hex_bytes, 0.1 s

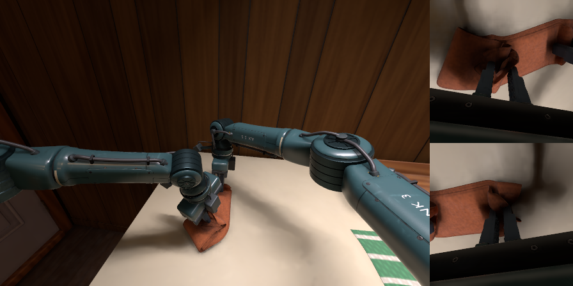R 20 415 458, -2 99 -11, 14 11 98, 9. L -14 399 333, 20 94 27, 55 -34 76, 22. Base. Camera 1211, 0 47 88, 100 0 0

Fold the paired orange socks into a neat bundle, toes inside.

800800800800800800ECE8168167678368007FDCBB800800800
